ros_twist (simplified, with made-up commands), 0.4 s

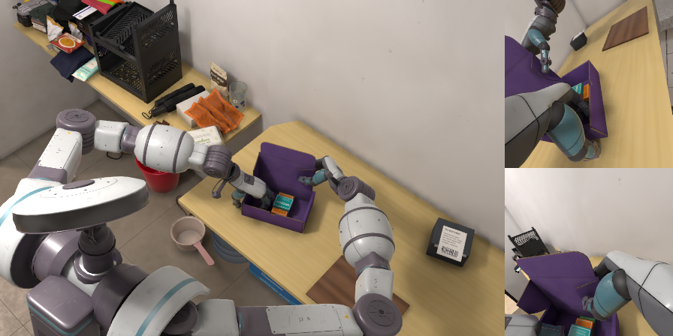R 775 -116 1042, -21 72 -67, 96 27 -1, 6, tips 22 46 150, 30 70 153, 6 75 152. L 647 7 925, 7 8 -99, -57 82 3, 60, tips 22 -17 153, 30 -98 154, 6 -98 154. Base. Camera -294 -599 2486, 53 34 -77, 57 -82 3

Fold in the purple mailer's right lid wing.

right_twist: {linear: {x: 0.002, y: 0.008, z: 0.001}, angular: {x: 0.00, y: 0.00, z: 0.00}}
right_gripper: {position: 0.000}
right_thumb: {thumb_x: -0.003, thumb_y: -0.002, thumb_z: 0.002}
right_index: {index_x: -0.002, index_y: -0.010, index_z: -0.002}
right_middle: {middle_x: -0.002, middle_y: -0.007, middle_z: -0.001}
left_twist: {linear: {x: 0.000, y: 0.000, z: 0.000}, angular: {x: 0.00, y: 0.00, z: 0.00}}
left_gripper: {position: 0.068}
left_thumb: {thumb_x: 0.000, thumb_y: 0.000, thumb_z: 0.000}
left_index: {index_x: 0.000, index_y: -0.003, index_z: -0.001}
left_middle: {middle_x: 0.000, middle_y: 0.000, middle_z: 0.000}
cmd_vel: {linear: {x: 0.000, y: 0.000}, angular: {z: 0.000}}
